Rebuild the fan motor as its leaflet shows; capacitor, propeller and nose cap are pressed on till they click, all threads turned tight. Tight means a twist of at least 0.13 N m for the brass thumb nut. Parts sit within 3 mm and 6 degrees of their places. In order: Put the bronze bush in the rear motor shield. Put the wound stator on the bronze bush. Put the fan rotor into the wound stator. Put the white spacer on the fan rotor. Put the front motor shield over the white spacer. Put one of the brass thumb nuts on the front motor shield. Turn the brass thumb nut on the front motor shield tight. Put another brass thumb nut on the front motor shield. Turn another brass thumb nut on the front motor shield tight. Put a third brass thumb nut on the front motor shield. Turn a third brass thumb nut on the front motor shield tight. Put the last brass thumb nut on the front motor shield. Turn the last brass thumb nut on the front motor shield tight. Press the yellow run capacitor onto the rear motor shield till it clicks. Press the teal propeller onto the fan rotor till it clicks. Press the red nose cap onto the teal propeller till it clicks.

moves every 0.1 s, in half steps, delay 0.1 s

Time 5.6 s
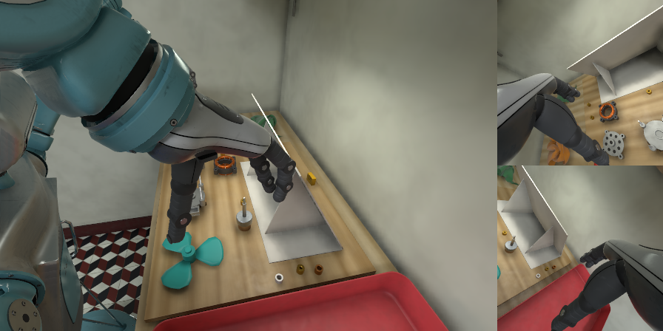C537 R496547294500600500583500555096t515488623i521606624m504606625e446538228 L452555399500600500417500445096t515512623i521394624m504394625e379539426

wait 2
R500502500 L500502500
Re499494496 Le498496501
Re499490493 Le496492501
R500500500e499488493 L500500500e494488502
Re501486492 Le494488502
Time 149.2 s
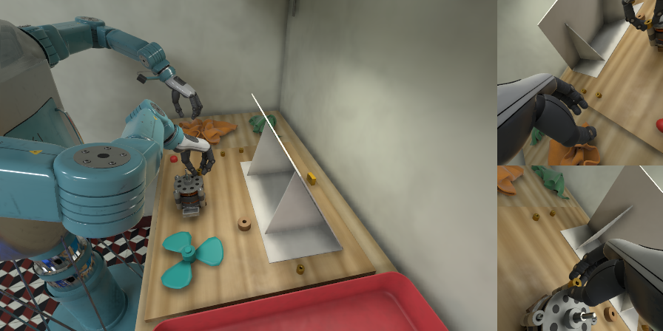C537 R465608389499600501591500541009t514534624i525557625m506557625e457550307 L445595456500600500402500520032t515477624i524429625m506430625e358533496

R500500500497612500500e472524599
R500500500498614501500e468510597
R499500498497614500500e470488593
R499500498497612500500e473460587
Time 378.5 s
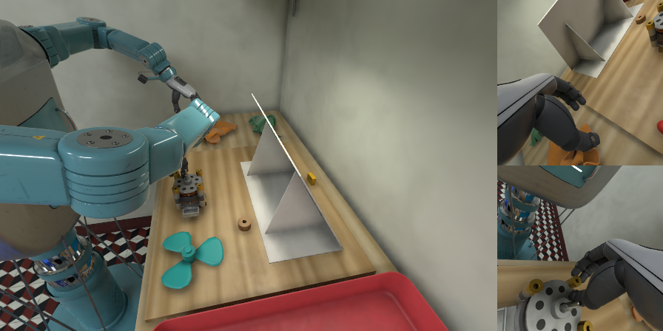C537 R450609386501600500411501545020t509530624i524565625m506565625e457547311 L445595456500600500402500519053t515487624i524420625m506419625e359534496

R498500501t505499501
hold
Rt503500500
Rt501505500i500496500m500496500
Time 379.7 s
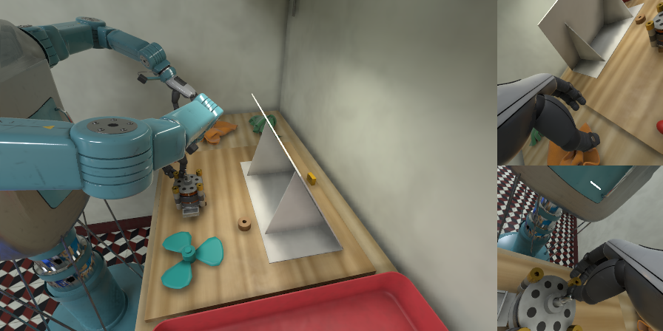C537 R449609386501600500404501528011t515535624i524561625m506560625e456546317 L445595456500600500402500519053t515487624i524420625m506419625e359534496

R500500500501502502500
R500500500500520500500
R500502500500562500500e510492441
R500502500500594500500
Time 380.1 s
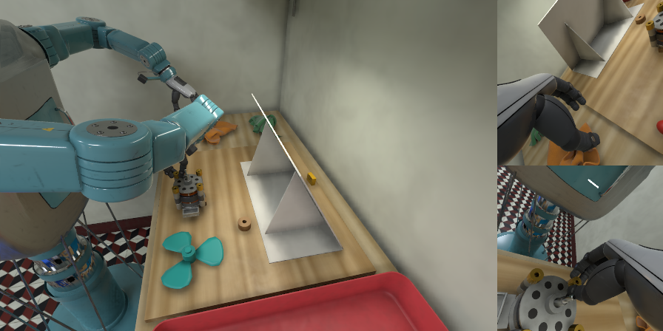C537 R449609386500600500406500534010t515535624i524560625m507560625e457547315 L445595456500600500402500519053t515487624i524420625m506419625e359534496

R500500500500602500500
R501502502500596500500e505448442
R501500502501578502500
R501500502501560502500
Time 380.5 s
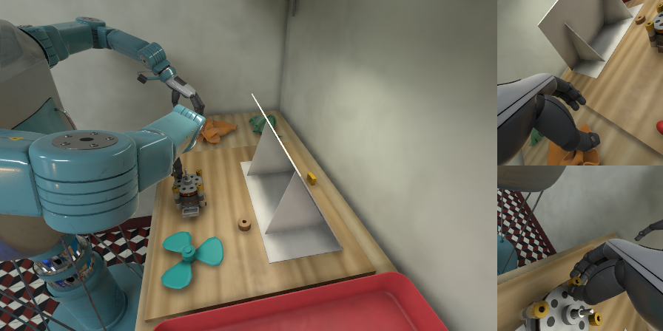C537 R449609386501600499456501590009t514536624i524560625m506559625e459537298 L445595456500600500402500520053t515487624i524420625m506419625e359534496

R501500502503552500500e500444500
R501502502503552500500e499442511
R498502501500552500500
R498502501498556501500
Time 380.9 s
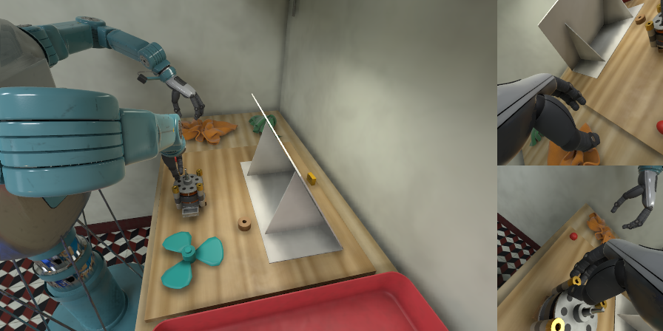C537 R449609386501600500489500599009t514536624i524560625m506558625e459528299 L445595456500600500402500519053t515487624i524420625m506419625e359533496

R501502502501562502500
R501502502500568500500
R501502502500584500500e499556514
R503502503500602500500
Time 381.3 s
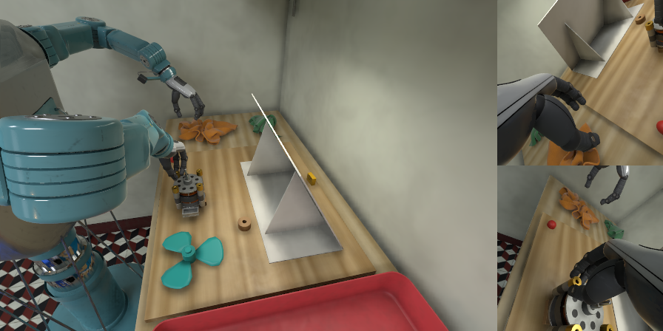C537 R449609386500600500533501595009t514536624i524560625m506559625e459536296 L445595456500600500402500520053t515487624i524420625m506419625e359534496

R504500502500612500500t504512496i498494498
R504500502499614498500e488550587
R504500502499614498500
R504500499499606498500e476544588
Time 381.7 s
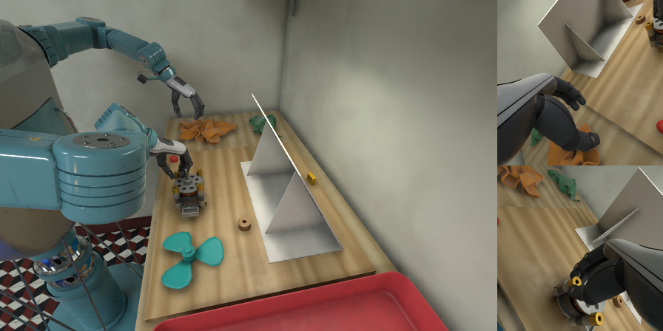C537 R449609386499600500589501545009t515535624i524559625m506558624e457547309 L445595456500600500402500519053t515487624i524420625m506419625e359534496

R503500497499568498500
hold
R504500499497506500500
hold
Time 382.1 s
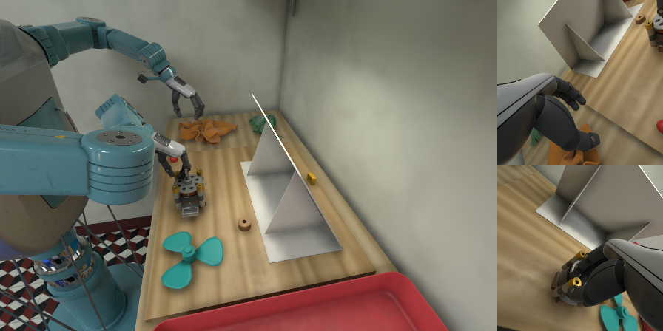C537 R449609386500600501600500497009t515534624i524559625m506558624e454553320 L445595456500600500402500519053t515487624i524420625m506419625e359534496

hold
Rt503511497i499497499m500498499
R504500499499500498500t501504499i500499500m500499500
R504500499499498498500t500499500i500501500m500501500
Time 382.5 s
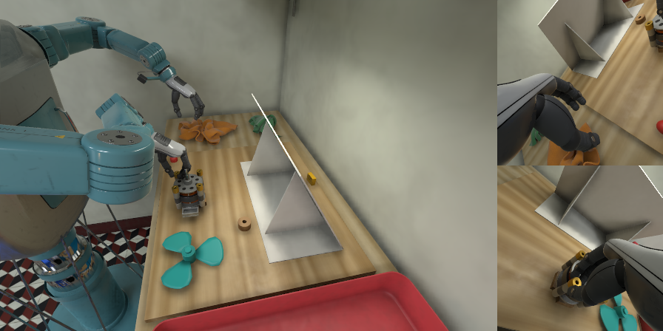C537 R449609386500600501600500496010t515534624i524559625m506558624e454553321 L445595456500600500402500519053t515487624i524420625m506419625e359534496

R504500499497492500500t500499500i500501500m500502500
R504500499498458501500t500499500i500502500m500503500
R503500497498422501500t501499500i500503500m500503500e520466438
R502502496498406501500t501498499i500503500m500503500
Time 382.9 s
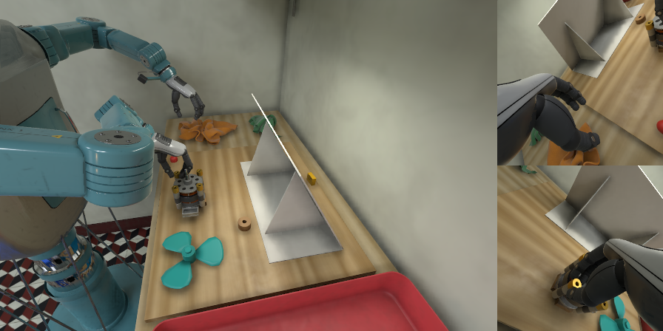C537 R449609387500600501598500518015t514530625i524560625m506560624e455551318 L445595456500600500402500519053t515487624i524420625m506419625e359534496

R500500497500402500500i500501500e514458419
R499500498500400500500
R499500498498400501500t500499500i500501500m500501500
R502502499498400501500m500501500e503444458
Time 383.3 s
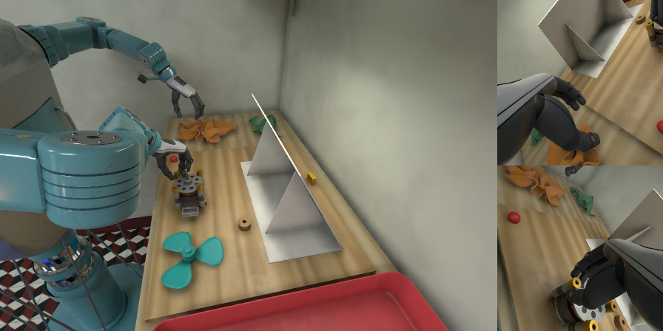C537 R449609386500600499555500584019t515529624i524562625m506562624e458541299 L445595456500600500402500519053t515487624i524420625m506419625e359534496

R502500499500404503500m500502501
R502498499501426502500e501424510
R504498502503446500500m500502501
R507500499500456500500t496501500
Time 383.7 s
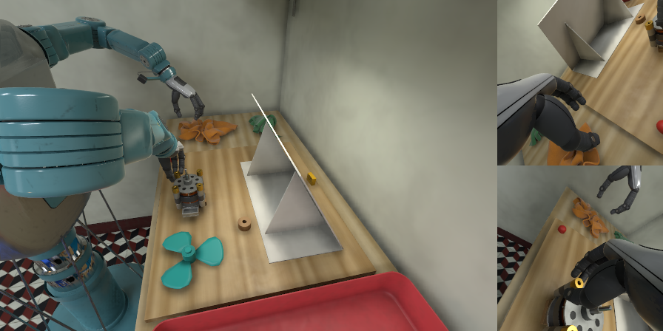C537 R448609386500600500506500600021t519528624i524563625m506564625e459529298 L445595456500600500402500519053t515487624i524420625m506419625e359534496

R511500501499460498500t494501500
R510500502500456497500t492501500e504542489
R508502503502444499500t489501500e505602469
R508502501501434502500t487501499e500614484
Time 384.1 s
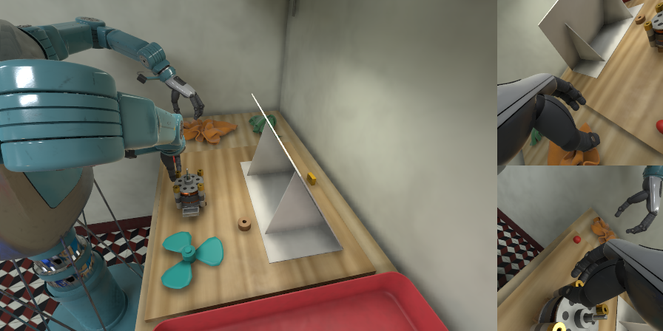C537 R448609386500600499474501596020t523529625i524563625m506564625e458525301 L445595456500600500402500519053t515487624i524420625m506419625e359534496

R510502499500424500500t485499499
R510504499500412500500t483497500
R507506502500402500500t484494500
R497500503501400502500t500498501
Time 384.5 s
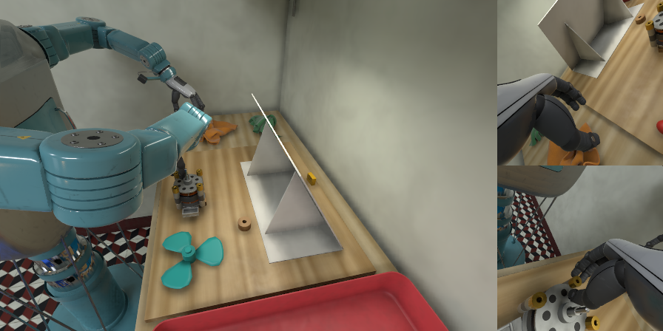C537 R450609386500600499425501566018t510531624i524564625m506564625e458543303 L445595456500600500402500519053t515487624i524420625m506419625e359534496

R497500500500418503500t504497501
R497500500500456503500t507498501
Rt506499500
Rt505500500
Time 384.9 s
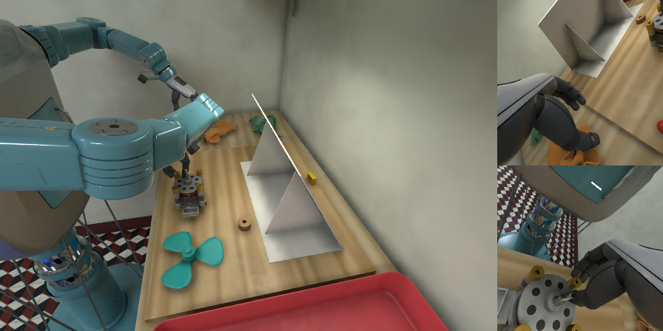C537 R450609386500600500403500526021t512528624i524564625m506564625e456547317 L445595456500600500402500519053t515487624i524420625m506419625e359534496

Rt505500500
Rt502505500i500497500m500495500
hold
R500502500500502500500t500505500i500497500
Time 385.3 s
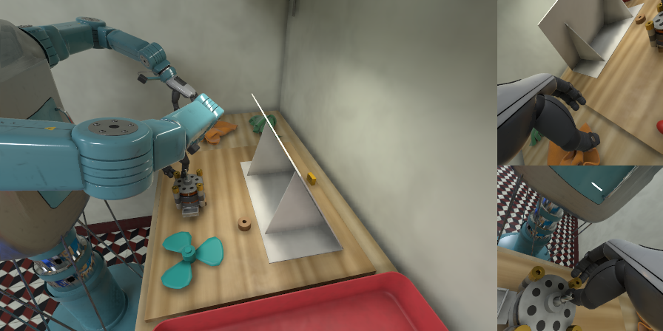C537 R449609386500600500403500526018t516529624i524562625m506562625e456547317 L445595456500600500402500519053t515487624i524420625m506419625e359534496

Rt499505500i500496500m500499500
R500502500500502500500t499505500m500501500
Rt499505500i500501500
R500502500501504502500t500502499i500499500m500498499
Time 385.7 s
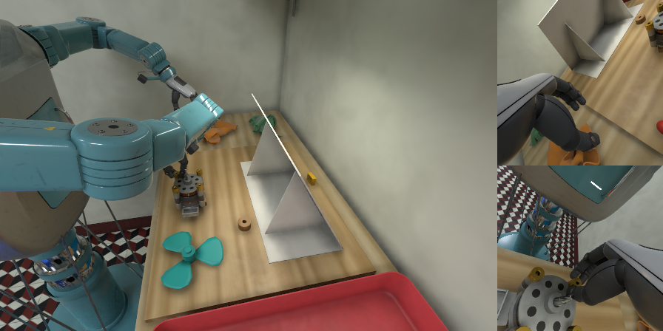C537 R449609386501600500404501527012t515533625i524560625m506561626e456547317 L445595456500600500402500519053t515487624i524420625m506419625e359534496

Rt500507498i499497499m500495498e502496499
Rt501511496i499493498m500493497
R500502500500502500500t501513496i499493498m500493498
R500502500500524500500
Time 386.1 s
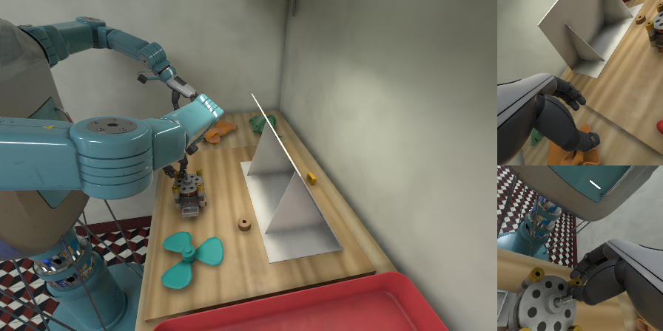C537 R449609386500600500404500528010t515535624i524559625m506560625e456546317 L445595456500600500402500519053t515487624i524420625m506419625e359534496

R500502500500566500500
R500502500500596500500e510486414
R502502499501602502500t502513496
R503502500501596502500e507446444
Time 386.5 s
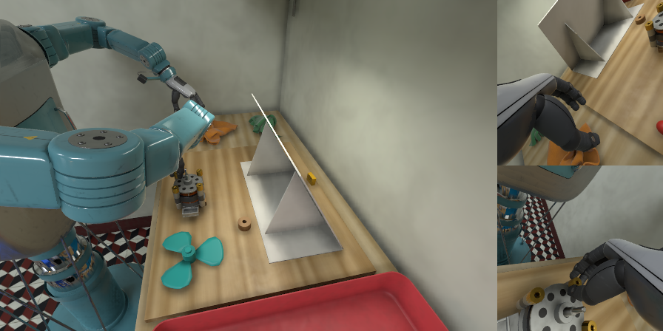C537 R449609386501600499430501571009t515535624i524559625m507559625e458545306 L445595456500600500402500520053t515487624i524420625m506419625e359534496

R503502500501578502500
R503502500501562502500
R501502502503554500500e500442503
R503502500502552499500
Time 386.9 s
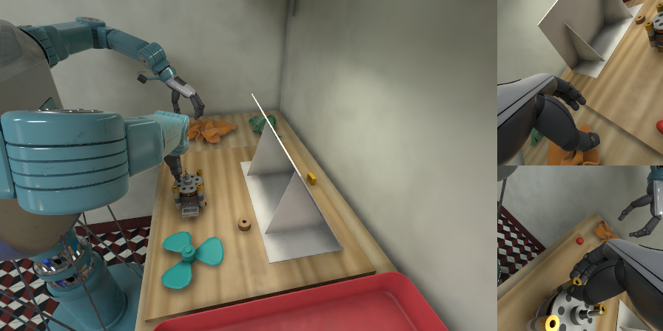C537 R449609386500600499476501597009t515535624i524559625m507559625e459534298 L445595456500600500402500519053t515487624i524420625m506419625e359534496

R500502500500552500500
R500502500501558502500
R503502500501562502500t504512496i498494498m499494497
R503502500500568500500e499554496
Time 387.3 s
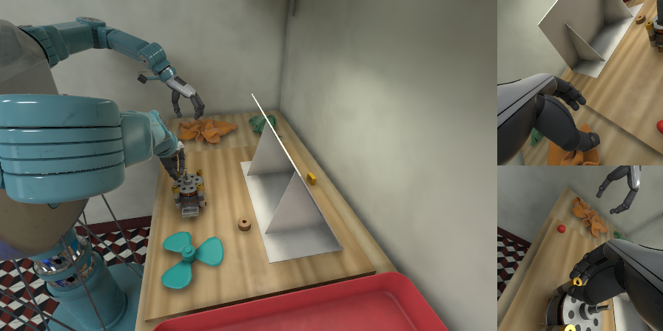C537 R449609386500600500516501599009t514535624i524558625m507560626e459530297 L445595456500600500402500519053t515487624i524420625m506419625e359534496

R506502500499586498500
R507502499500606497500t506513496i499496498m499491496e497556545
R510502496500614497500
R513502494499616498500t502510497i500498499e489548584
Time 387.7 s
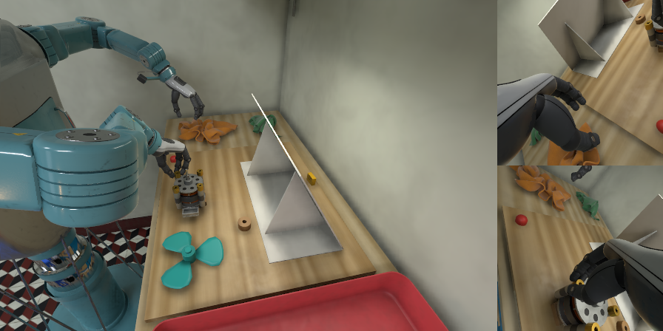C537 R448609387499600500572500569005t518538623i523554623m507562626e458542301 L445595456500600500402500519053t515487624i524420625m506419625e359534496

R511504491499616498500t497508497m499492497e481546591
R503504492499604498500e476544582
R501506489497564500500
R499506487496526501500m499498500
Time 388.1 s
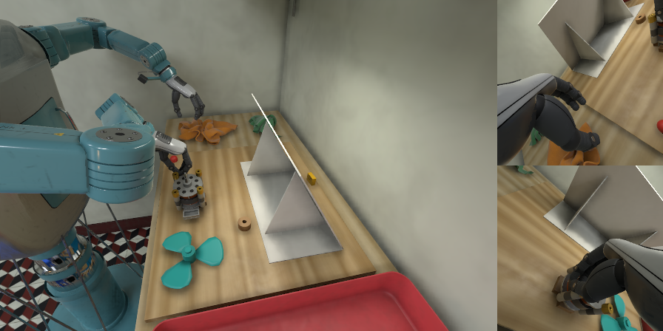C537 R449608388500600501600500501000t517545621i523555624m507554622e455551319 L445595456500600500402500519053t515487624i524420625m506419625e359534496

hold
R501506489497502500500
hold
hold
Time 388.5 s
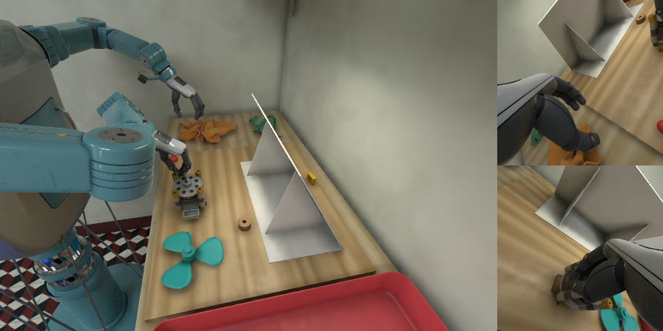C537 R449608388500600501600500496000t516545621i523555624m506554623e454553322 L445595456500600500402500519053t515487624i524420625m506419625e359534496

Rt499496502i500501501m500503502
R499508490497484503500t499494502i500502501m500504502
R499508490498452501500t499490502i500506501m500507502
R501506489497446500500t499487502i500509501m500511503
R502506490497470500500t500488501i500509501m500512503
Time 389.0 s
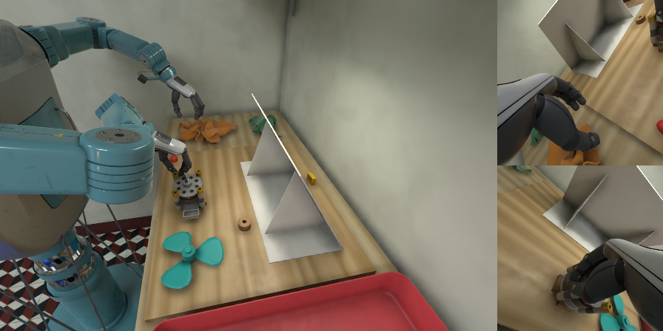C537 R449608387500600501599500512002t515539623i523557625m506554622e455551318 L445595456500600500402500520053t515487624i524420625m506419625e359534496

Rm500513504
Rm500514504
Rm500516504
Rm499517505
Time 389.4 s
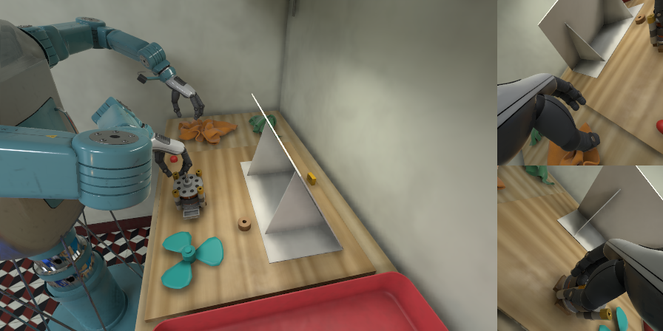C537 R448608387500600500597500526019t515528624i523566626m506558622e456550315 L445595456500600500402500519053t515487624i524420625m506419625e359534496

R509504492m499518505
Rm499518505e503494495
Rm499518506
Rm499518506
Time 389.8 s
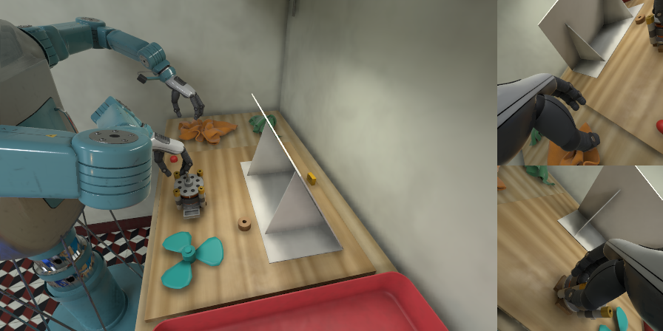C537 R448608387500600501597500526022t515528624i523566626m506562623e456549315 L445595456500600500402500519053t515487624i524420625m506419625e359534496

Rm499518506
Rm499518505
Rm499518505
Rm499519505
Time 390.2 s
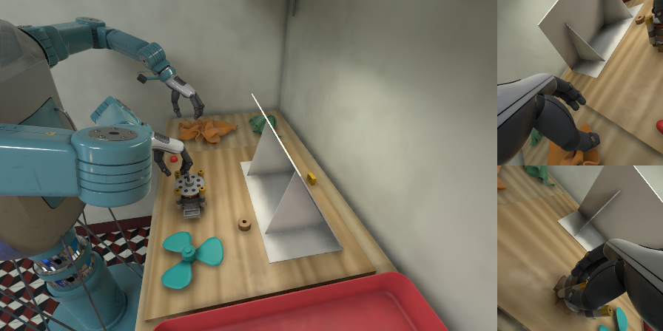C537 R448608387500600501597500526023t515527624i523566626m506564624e456549315 L445595456500600500402500519053t515487624i524420625m506419625e359534496

hold
Rm499519505
hold
Rm499519505
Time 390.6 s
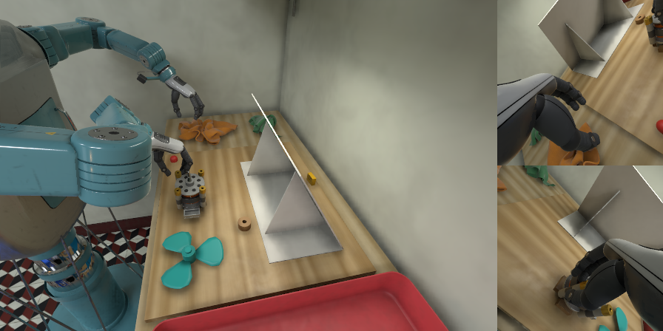C537 R448608387500600501597499526024t515527624i523566626m506566625e456549315 L445595456500600500402500519053t515487624i524420625m506419625e359534496

hold
R512512495
R511512498
R511510498498502501500m499519504
R511510498
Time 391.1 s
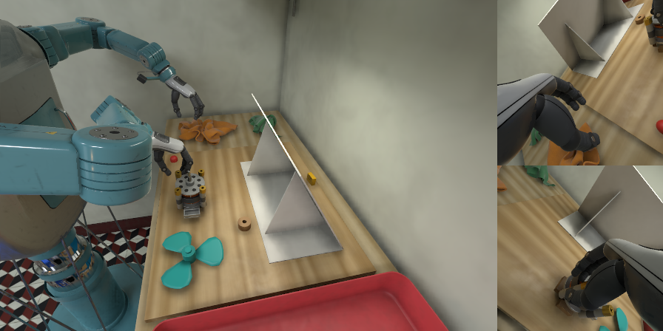C537 R448608388501600500597499526028t515527624i523566626m507574628e456549316 L445595456500600500402500519053t515487624i524420625m506419625e359534496

R507506499m499509501
R506506500m499507501
R505504503m499504500
Rm499500500
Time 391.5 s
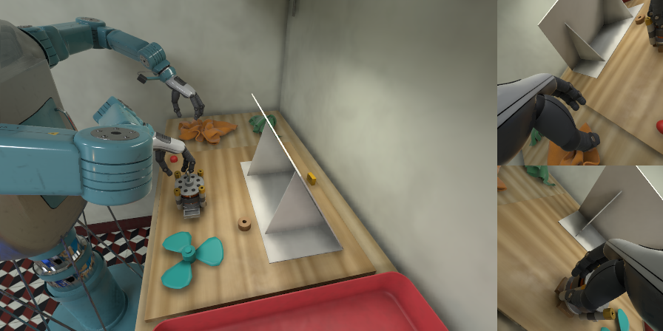C537 R449609389500600500597499526031t515527624i523566626m506580629e456549317 L445595456500600500402500520053t515487624i524420625m506419625e359534496

Rm499495499
Rm499493498
R502500499m499491498
Rm499489497
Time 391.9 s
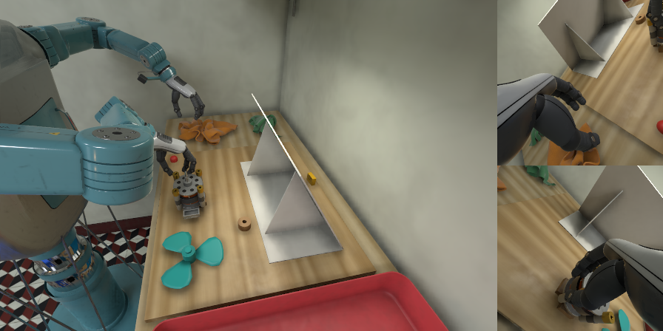C537 R449609389500600500597500526030t515527624i523566626m506577628e456550317 L445595456500600500402500519053t515487624i524420625m506419625e359534496

R499500498m500489497
R497496503m500490497
R498490504
R500482503
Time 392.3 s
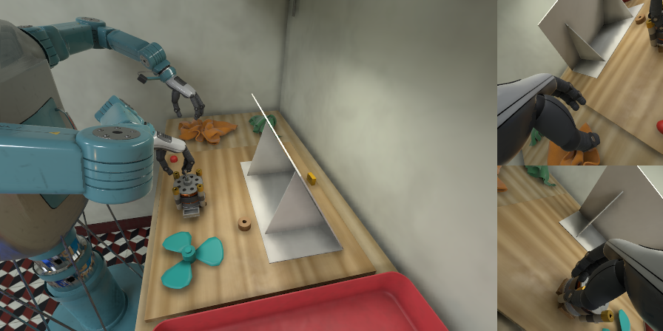C537 R448608390500600500597500526024t515527624i523566626m506565625e455550318 L445595456500600500402500519053t515487624i524420625m506419625e359534496

R500476500m500501500
R500472497m500502501
R502476496m500503501
hold
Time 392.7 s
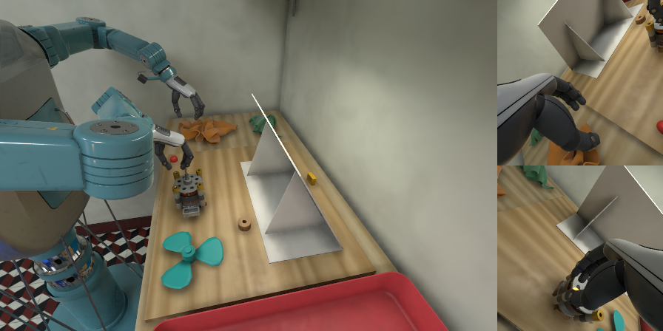C537 R449603390500600500597500525023t515527624i523566626m506565625e456547318 L445595456500600500402500519053t515487624i524420625m506419625e359534496

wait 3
R500500500
hold
R500498500
hold
hold
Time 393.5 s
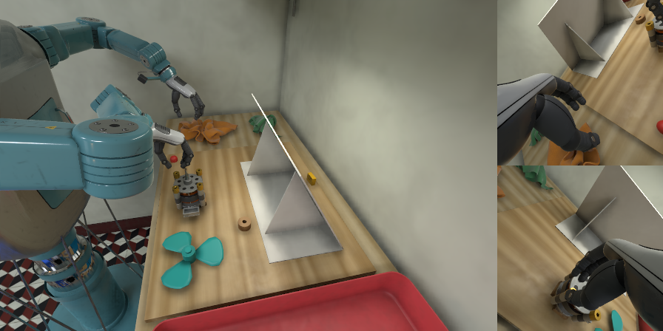C537 R449602390500600500597500525024t515527624i523566626m506567625e456547317 L445595456500600500402500519053t515487624i524420625m506419625e359534496

hold
R500500500500490500500m500499500
R500500500500480500500e505486482
R500502497500472500500
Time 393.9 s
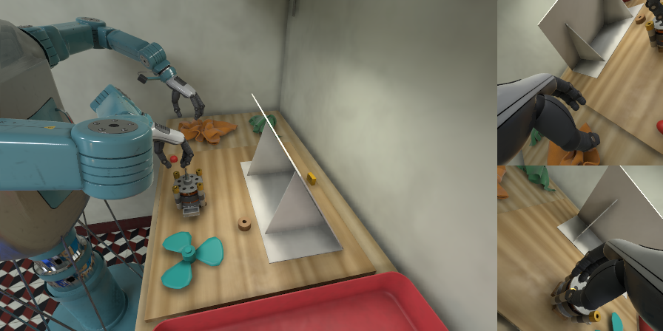C537 R448602390500600500595500532024t515528624i523566626m506566625e457546316 L445595456500600500402500519053t515487624i524420625m506419625e359534496

R502502496500466500500
R500500497500462500500
R500500497500460500500
R500500497500462500500
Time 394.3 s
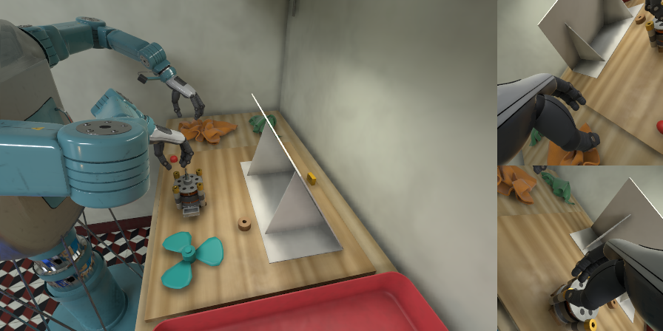C537 R449602389500600500585500553024t515528624i523566626m506566625e458544310 L445595456500600500402500520053t515487624i524420625m506419625e359534496

R502500496500462500500e504484465
R502502496501462502500
R500502497501462502500
R499500496500462500500
